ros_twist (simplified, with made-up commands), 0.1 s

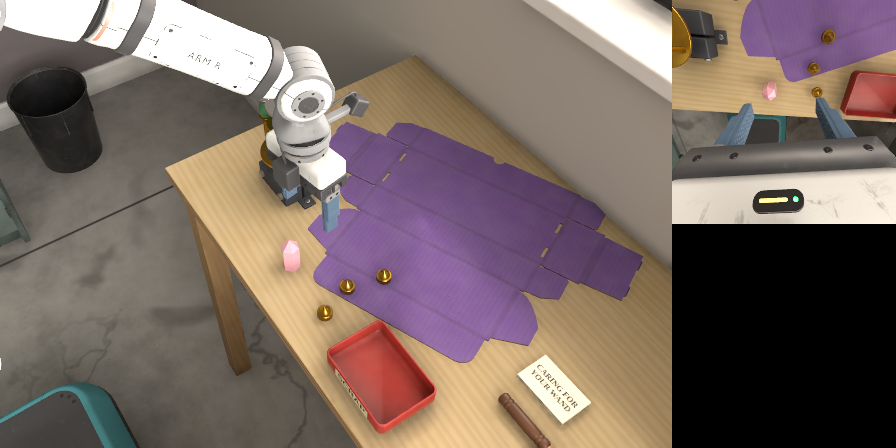R 627 -180 163, 1 0 -100, 13 -99 1, 76. Camera 292 -730 926, 36 51 -78, 82 -58 -1

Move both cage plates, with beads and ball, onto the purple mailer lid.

twist: {linear: {x: 0.077, y: 0.199, z: 0.111}, angular: {x: 0.00, y: -0.02, z: 1.01}}
gripper: {position: 0.076}
